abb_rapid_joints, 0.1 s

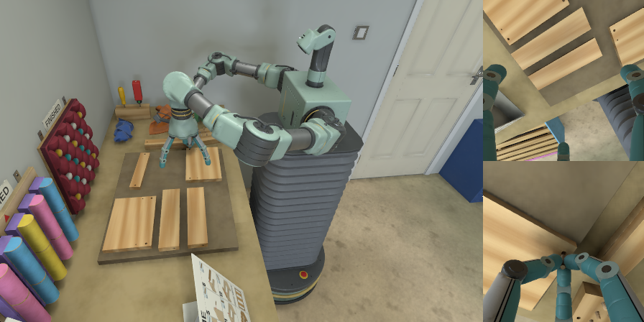R joints 94 38 -112 98 -114 83 -55, 508 -215 72, 0 0 -100, 0 -100 0, 3, tips 0 -10 145, 8 5 146, -7 5 145. L joints 112 36 -94 90 -115 122 -77, 517 198 325, 0 0 -100, 0 -100 0, 142, tips 0 82 147, 71 -41 147, -71 -41 147. Torso joints 394. Base. Camera 484 946 900, -16 -76 -63, -99 16 6
T_ROB_R: MoveAbsJ [93.7,38.5,-112.3,98.0,-113.7,82.9,-54.7], vmax, fine, tool0;
T_ROB_R: g_MoveTo 2.5;
T_ROB_R: Set_thumb [0.0,-10.4,145.4];
T_ROB_R: Set_index [7.8,4.7,145.7];
T_ROB_R: Set_middle [-6.7,4.7,145.0];
T_ROB_L: MoveAbsJ [111.7,36.0,-93.7,90.5,-114.8,122.5,-77.0], vmax, fine, tool0;
T_ROB_L: g_MoveTo 142.1;
T_ROB_L: Set_thumb [0.0,82.0,146.6];
T_ROB_L: Set_index [71.1,-41.0,146.5];
T_ROB_L: Set_middle [-71.1,-41.0,146.5];
Set_torso [394.3];
Set_base [0.0,0.0,0.0];

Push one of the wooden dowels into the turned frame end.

T_ROB_R: MoveAbsJ [94.1,38.4,-112.2,98.0,-113.5,83.2,-54.9], vmax, fine, tool0;
T_ROB_R: g_MoveTo 0.0;
T_ROB_R: Set_thumb [0.0,-0.6,139.6];
T_ROB_R: Set_index [-5.0,-2.5,137.8];
T_ROB_R: Set_middle [5.3,-2.1,137.7];
Set_base [0.1,-0.1,0.0];
